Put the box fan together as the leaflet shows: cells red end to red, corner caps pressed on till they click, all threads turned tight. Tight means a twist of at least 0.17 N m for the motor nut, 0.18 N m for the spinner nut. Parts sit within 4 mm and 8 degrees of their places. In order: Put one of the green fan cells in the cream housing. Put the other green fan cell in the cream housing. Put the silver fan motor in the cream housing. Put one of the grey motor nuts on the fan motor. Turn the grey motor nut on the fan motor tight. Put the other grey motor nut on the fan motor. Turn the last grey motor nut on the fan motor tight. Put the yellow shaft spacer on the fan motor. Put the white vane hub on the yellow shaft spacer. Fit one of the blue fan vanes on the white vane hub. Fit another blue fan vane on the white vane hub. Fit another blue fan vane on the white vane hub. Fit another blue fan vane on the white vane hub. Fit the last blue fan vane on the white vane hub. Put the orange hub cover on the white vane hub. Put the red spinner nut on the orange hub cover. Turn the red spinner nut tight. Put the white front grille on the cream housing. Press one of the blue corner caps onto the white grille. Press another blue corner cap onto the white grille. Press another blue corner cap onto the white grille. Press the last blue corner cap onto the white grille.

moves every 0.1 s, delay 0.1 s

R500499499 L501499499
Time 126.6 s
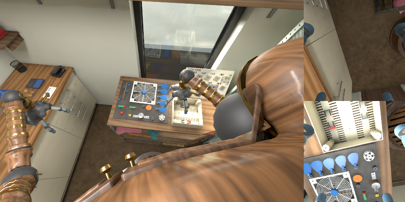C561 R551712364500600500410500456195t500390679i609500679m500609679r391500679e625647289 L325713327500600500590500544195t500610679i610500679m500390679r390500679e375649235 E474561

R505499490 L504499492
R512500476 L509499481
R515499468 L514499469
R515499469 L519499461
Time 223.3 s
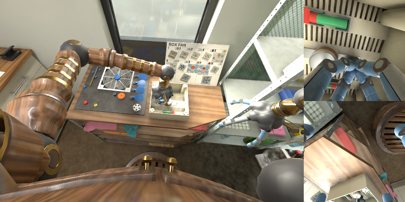C560 R614653305486598510402488483195t500390679i609500679m500609679r391500679e651627208 L516695361494600502432497426005t500513679i511500678m498489679r487501680e422591355 E506560

L497503498497537501500i501499501r501499499e506491503
L497498498498517501500m504500500
L498496498500494500500i501500501
L499497499502471500500m501501500e500505499
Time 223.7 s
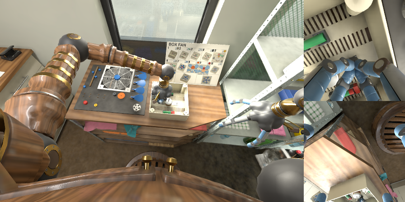C560 R614653305486598510402488483195t500390679i609500679m500609679r391500679e651627207 L516695361493600501405494469006t500513679i513500680m500488679r487500679e423586356 E506560

L499498499503458500500i499500499m499501500
L499498499503454500500e497515496
L499500499503453499500
L499500499504453499500e496518494
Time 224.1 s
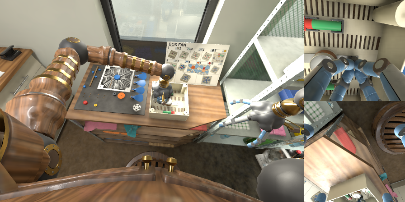C560 R614653305486598510402488483195t500390679i609500679m500609679r391500679e651627207 L516693361493600500437496423006t500513679i513500680m500487680r487500679e422590355 E506560

L499500499504452500500m500501499e498515495
L499499499503451500500
L499500499503451500500e497520493
L499500499504452499500
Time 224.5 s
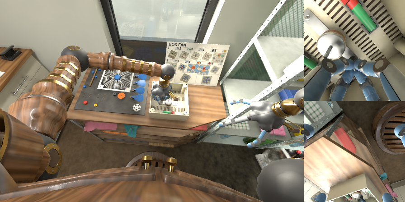C560 R614653305486598510402488483195t500390679i609500679m500609679r391500679e651627207 L516694361493600500507501400006t500513679i513500679m500487679r487500679e419599352 E506560

L499500499504452499500e498521491
L499501499503459500500
L499507499502479500500
L499509499500503500500
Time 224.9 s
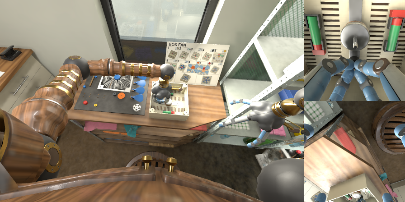C560 R615653305486599510402488483195t500390679i609500679m500609679r391500679e651627207 L516694361493600500570505429006t500513679i513500679m500487679r487500679e418608348 E506560

L498506499499527501500e504488506
L498506498497544501500e505480510
L498506499496549501500e505481509
L498506499496550501500e506482508
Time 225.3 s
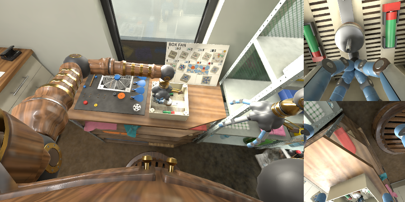C560 R615653305486598510402488483195t500390679i609500679m500609679r391500679e651627208 L516695361493600501544504410005t500513679i512500678m499488679r487501679e419604351 E506560

L498506498496550501500e507481508
L497506498496550501500e507483507
L497506498496550501500i501500502m503500501e507485506
L498506498496549501500e507487505
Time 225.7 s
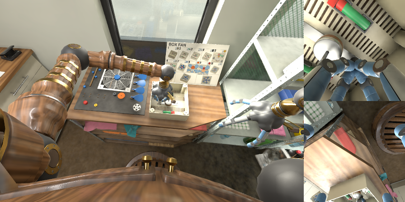C560 R614653305486598510402488483195t500390679i609500679m500609679r391500679e651627208 L516695361493600501471499404005t500513679i511500678m499488678r487501679e421595354 E506560

L498506498496548501500e508487505
L497506499496547501500e509486505
L497506499497543501500i502500501m504499500e508488504
L497506499498526501500
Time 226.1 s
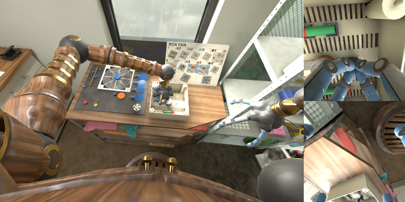C560 R614653305486598510402488483195t500390679i609500679m500609679r391500679e651627208 L516695361494600501414495449004t500513679i511500679m498489679r487501679e423587356 E506560

Lm502500499
Lm501501499r503499499
Li503502502
L498504499m501502500
L498499499r504499499
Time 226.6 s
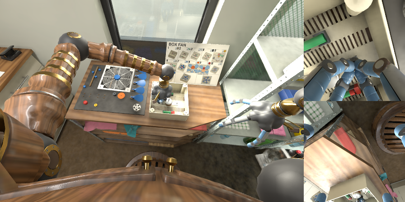C560 R614653305486598510402488483195t500390679i609500679m500609679r391500679e651627208 L516695361494600500405494469007t500513679i511499678m499486679r486500680e424585357 E506560

L498496499501497501500r504499498
L498496498502479500500i503502502r502500499
L499497498503461500500i500501500r501500499e497511497
L499499499503455500500i499500499
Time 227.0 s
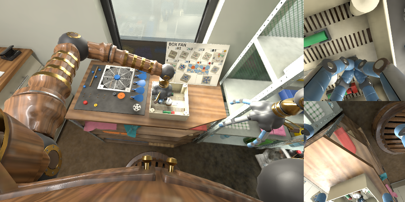C560 R614653305486599510402488483195t500390679i609500679m500609679r391500679e651627207 L516694361493600501411494455006t500513679i513500680m501487680r488500679e423586356 E506560

L499499500503454499500i498499499e497514496
L499500499503453499500r501500500
L499499499504452500500e497517495
L499500499504451500500
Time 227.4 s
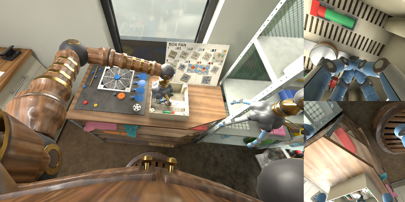C560 R614653305486598510402488483195t500390679i609500679m500609679r391500679e651627207 L516694361493600500462498407006t500513679i513500680m500487680r487500679e421593354 E506560

L499500499504451499500e496519493
L499500499504452499500
L499499499503452500500e499519493
L499500499503454500500
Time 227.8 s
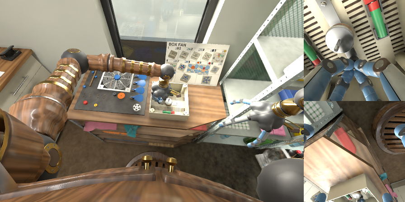C560 R614653305486598510402488483195t500390679i609500679m500609679r391500679e651627207 L516694361493600501536503407006t500513679i513500680m500487680r487500680e419601351 E506560

L499505499503471500500
L499510499501492500500e502506498
L499507499499517500500e503492504
L498507498497539500500m500501499r501500499e504485507
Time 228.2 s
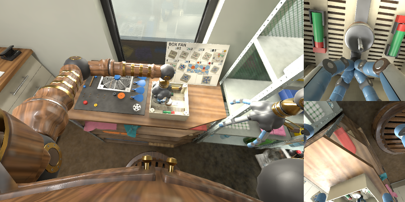C560 R615653305486598510402488483195t500390679i609500679m500609679r391500679e651627207 L516695361493600501573505432006t500513679i512500679m500487680r487500680e418607349 E506560

L498507499497549501500i500501500e506483508
L498506499496550501500m501502499e507483508
L498506498496550501500e506483507
L497506498496550501500e507482507
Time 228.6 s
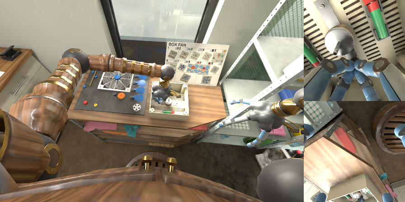C560 R614653305486598510402488483195t500390679i609500679m500609679r391500679e651627208 L516695361493600501516502401006t500513679i511500678m499488679r487500679e420599353 E506560

L497506498496550501500e507484506
L497506498496549501500i501500501e507486505
L498506498496548501500m503501500e508486505
L497506499496548501500e508489504
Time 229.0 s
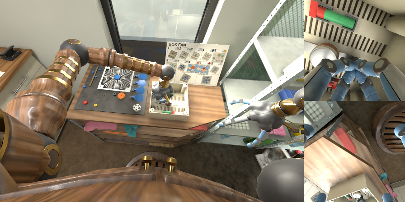C560 R614653305486598510402488483195t500390679i609500679m500609679r391500679e651627208 L516695361494600501444497417005t500513679i511500678m499488679r487501679e422590355 E506560

L497506499496547501500e508489504
L497502499498533501500e507491503
L497497498m503500500
L498496498500489500500m503500500
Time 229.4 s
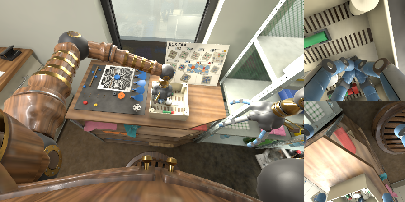C560 R614653305486598510402488483195t500390679i609500679m500609679r391500679e651627208 L516695361494600501406494467005t500513679i512499679m499488679r487501679e424584357 E506560

L499497499502467500500m501501500e498508498
L499498499503456500500m499501500
L499499498503454500500e498512497
L499500499503454500500
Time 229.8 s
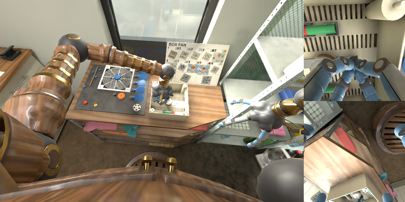C560 R614653305486599510402488483195t500390679i609500679m500609679r391500679e651627207 L516694361493600500427495432006t500513679i513500680m501488680r487500679e422588356 E506560

L499500500504454500500i499500499
L499500499504453499500m500501499e497516495
L499500499504453499500
L499499499503452499500e497520493
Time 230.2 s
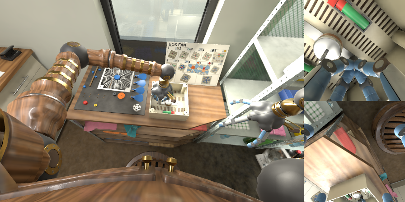C560 R614653305486598510402488483195t500390679i609500679m500609679r391500679e651627207 L516694361493600501490500400006t500513679i513500679m500488680r487500679e420594354 E506560

L499499499503451500500
L499500499504452500500e499519493
L499503499503462500500
L499507499502481500500
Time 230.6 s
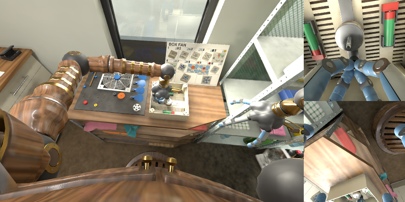C560 R615653305486598510402488483195t500390679i609500679m500609679r391500679e651627207 L516694361493600500561505421006t500513679i513500679m500487679r487500679e419603350 E506560

L499509499500505500500
L498506499498529500500e504488506
L498506499497545500500e506481509
L498506499497550501500i500500501e506482508
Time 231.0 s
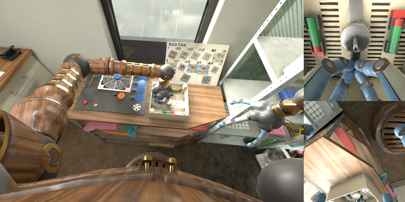C560 R615653305486598510402488483195t500390679i609500679m500609679r391500679e651627208 L516695361493600501559504419006t500513679i512500678m499488679r487500679e419603351 E506560

L498506499497550501500e507483507
L498506498496550501500r502499500e506484506
L498506498496550501500m503501500r502499499e507484506
L498506498496549501500r502499499e508484506
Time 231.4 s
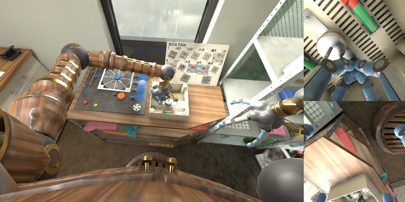C560 R614653305486598510402488483195t500390679i609500679m500609679r391500679e651627208 L516695361493600501487501401005t500513679i511499678m498488679r487501679e421594354 E506560

L498506499496548501500e508487505
L498506498496548501500i501502502m504500501r501499500e508488504
L498506498496548501500i502502502m505500500e508488504
L497503498497542501500i504503503m503501499e506490503
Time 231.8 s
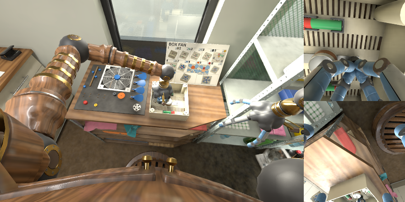C560 R614653305486598510402488483195t500390679i609500679m500609679r391500679e651627208 L516695361494600501424496435007t500513679i509498677m498487680r487501680e424587356 E506560

L497498498498524501500t500498499i506504504m502502499r502498499
L498494498499502500500i506505504
L499495498501478500500i506504503e498504499
L499498499503460500500i501500500m500502499e498509498
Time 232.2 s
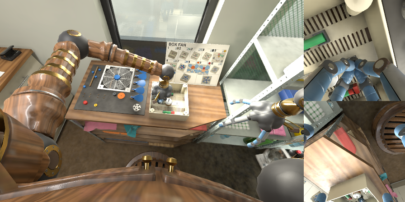C560 R614653305486598510402488483195t500390679i609500679m500609679r391500679e651627207 L516694361493600501406494466008t500513679i512500680m500486680r487500680e424583357 E506560

L499499499503454500500i499499498
L499500499503454499500i498499498e496515496
L499500499504454500500
L499500499504453500500e497517495
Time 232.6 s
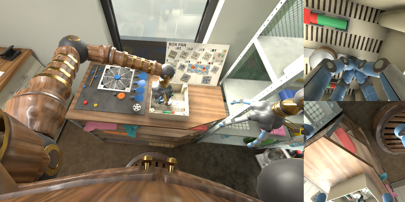C560 R614653305486598510402488483195t500390679i609500679m500609679r391500679e651627207 L516694361493600500447497415006t500513679i513500680m500487680r487500679e422588355 E506560

L499499499503453499500e496515495
L499499499503453499500
L499500499504452500500e497518494
L499500499504451500500
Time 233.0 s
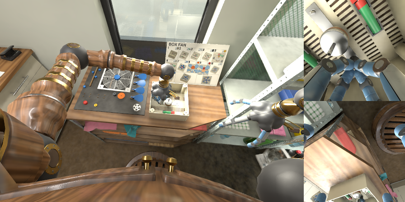C560 R614653305486598510402488483195t500390679i609500679m500609679r391500679e651627207 L516694361493600500518501402006t500512679i513500679m500487680r487500679e420596353 E506560

L499500499504454500500e498519493
L499500499502471500500
L499499499501490499500
hold
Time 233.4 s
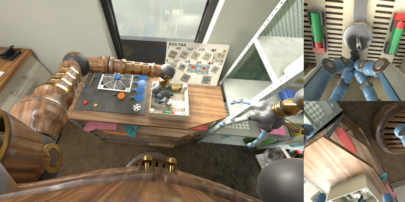C560 R615653305486598510402488483195t500390679i609500679m500609679r391500679e651627207 L516694361493600500573505431006t500512679i513500679m500487680r487500679e419603350 E506560

L499500499
hold
hold
L499505499
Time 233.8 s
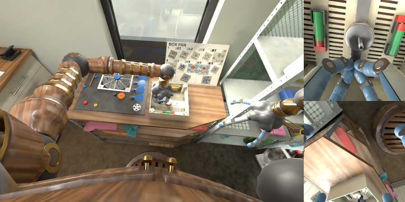C560 R615653305486598510402488483195t500390679i609500679m500609679r391500679e651627207 L516694361494600501574505432006t500512679i513500679m500487680r487500679e418604350 E506560

L499509499500503500500
L499506499499521500500e505492504
L499506500498540500500i498500499e507485507
L499505500497548501500e507482508
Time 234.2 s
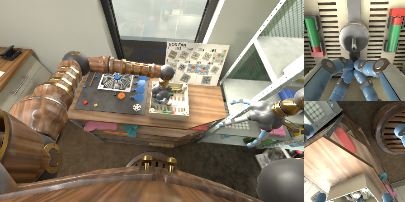C560 R615653305486598510402488483195t500390679i609500679m500609679r391500679e651627208 L516695361493600501557504418007t500513679i514498679m500486680r489501678e419602351 E506560

L499505499496549501500i498503499r499498501e507483507
L498505499496549500500m502503499e506484506
L497505499497548500500i498504500m503503499e504486505
L498505499497548500500m503503499r499497501e507487505
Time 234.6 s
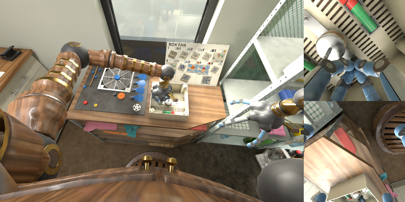C560 R614653305486598510402488483195t500390679i609500679m500609679r391500679e651627208 L516696361494600501486500401007t500513679i512498679m498487680r489502678e421594354 E506560

L498505499497548501500r498496501e509486505
L498505499496547501500t500499499i498504499m503502498e507488504
L498505499496547501500i497505498m503502498r498495501e508489504
L498505499497547501500m502501499e508488504
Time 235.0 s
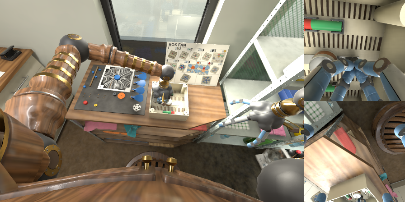C560 R614653305486598510402488483195t500390679i609500679m500609679r391500679e651627208 L516695361493600501424495436007t500514679i512498679m499488679r488502678e424587357 E506560

L498501499498533500500i497505499m501501500e507490503
L498496499499513500500r498493502
L499495499500489500500i496503498
L499496500502467500500i497500499r501499500
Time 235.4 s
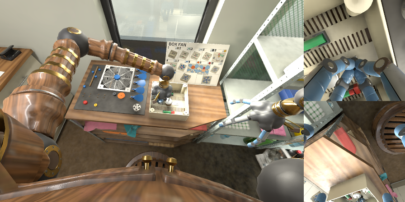C560 R614653305486599510402488483195t500390679i609500679m500609679r391500679e651627207 L516694361493600501406494466007t500514679i512502679m501487680r486497680e425581357 E506560

L498498499503456500500i499499500r502502499e496512497
L499499499504454499500i500498500
L499500499504454499500e496515496
L499500499503453500500i499499499
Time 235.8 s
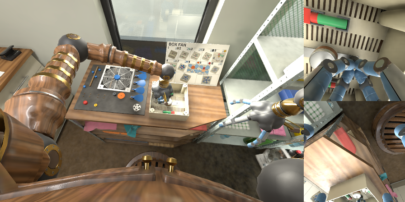C560 R614653305486598510402488483195t500390679i609500679m500609679r391500679e651627207 L516694361493600501447497415007t500513679i513501680m501487679r487499680e423586356 E506560

L499499499503453500500t500499500e496516495
L499500499503453499500r501500499e497515495
L499500499504452499500
L499500499504452500500e497519494
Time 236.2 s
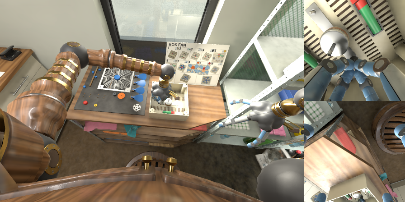C560 R614653305486598510402488483195t500390679i609500679m500609679r391500679e651627207 L516694361493600500518502402006t500513679i513500680m501487679r487499679e421594354 E506560

L499499499504452500500
L499502499503461500500e498516494
L499508499502481499500
L499509499500504500500
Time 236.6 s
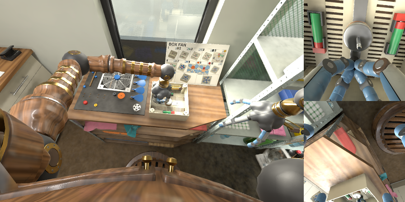C560 R614653305486599510402488483195t500390679i609500679m500609679r391500679e651627207 L516695361493600501573505432006t500513679i512500679m500487679r487499679e419602351 E506560

L498507498498526501500e505492504
L498507498497540501500r501500500e507485507
L498507498497544500500e506486506
L498507498496544500500i501502501r501499500e505488505
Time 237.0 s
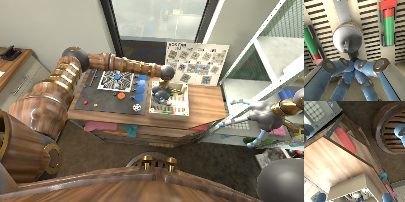C560 R615653305486598510402488483195t500390679i609500679m500609679r391500679e651627208 L516695361493600501539504408006t500513679i512499679m499487680r488501678e420598353 E506560

L498506499496544501500e506488505
L498506499497545501500r499497501e507487505
L498506498497545500500i499504500m503502499e507486505
L498507497497540501500i500505500r499497501e508490504
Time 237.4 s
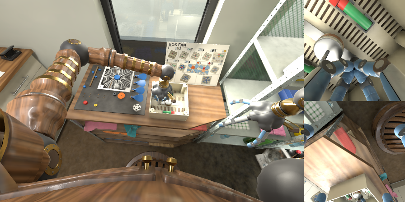C560 R614653305486598510402488483195t500390679i609500679m500609679r391500679e651627208 L516696362494600501474499404007t500513679i512496679m499487680r489502678e422591355 E506560

L498508498498532501500i500506500m502502499e508494503
L498509499498527501500i499507499r499496501e507496502
L498511499497527501500r498495501e506499501
L498512498497527500500i497508499r498494502e506499501
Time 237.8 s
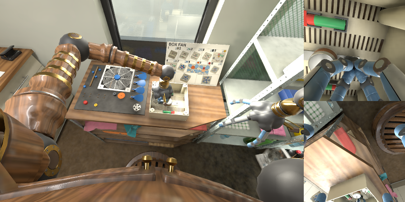C560 R615653305486598510402488483195t500390679i609500679m500609679r391500679e651627208 L516696362493600502432497426007t500514680i514497679m498487679r489503678e424586357 E506560

L498511498497526500500t500499499i497508499m503502499r498493502
L498511498498523500500i496509498r498492502
L497512498498516500500m504501499r498491502
L497512498498508500500i496510498m502500500r498490503
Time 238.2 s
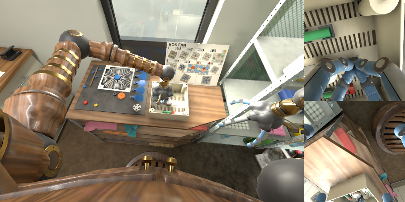C560 R615653306486598510402488483195t500390679i609500679m500609679r391500679e651627208 L516696362494600502411495454007t500515680i514497679m499488679r489504678e425583358 E506560

L497511498499504500500m501500500r498489503
Li495510498
Lt500498499i495509498r497489503
hold
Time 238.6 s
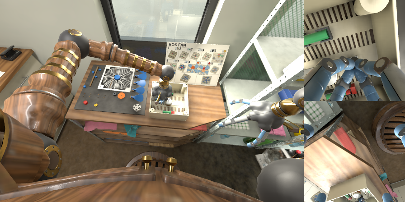C560 R615653306486598510402488483195t500390679i609500679m500609679r391500679e651627208 L516696362494600502409495458007t500515679i513501679m500488679r490502678e425583358 E506560

L498512499499502501500t500497500i494507498
L498512499499506501500r496489503
L498512499498509500500t500497499i494506497
L497512499498510500500i494506497r496488503
L498513499499509500500t500498498i494505496r495487502
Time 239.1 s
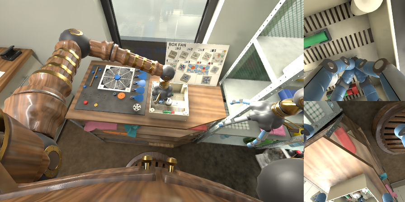C560 R615653306486598510402488483195t500390679i609500679m500609679r391500679e651627208 L516695362493600501407494464007t500514680i513502680m500488679r490503679e426582358 E506560

Lr494486503
Li493505496
Lt500498499r494485503
Li492504496m499501500r493484503
L498510499e503503500
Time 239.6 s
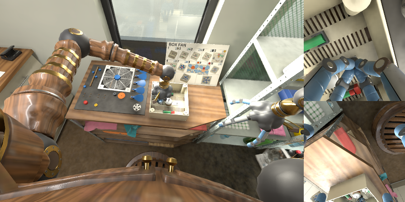C560 R615653306486598510402488483195t500390679i609500679m500609679r391500679e651627208 L516696362493600502405494470007t500514680i513501680m500488679r490502678e426582358 E506560

L498505499r493483503e502498501
L499500499t500499499r493483503e500500500
L499497499i492502496m500502499e499499500
L499496500500493500500i496499497r494489502e500499500
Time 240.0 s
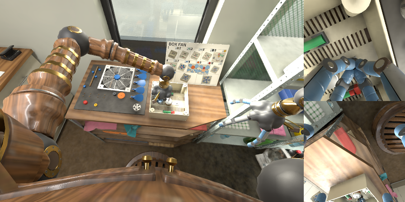C560 R615653305486598510402488483195t500390679i609500679m500609679r391500679e651627208 L516695361493600501405494471009t500514680i512503679m501486680r487495679e426581358 E506560

L499496499502475499500i500498500r503503499e498504499
L499498498503461499500i501498500r505510498e495512497
L498500498503457500500
L499503499502465500500r504506498e497513497
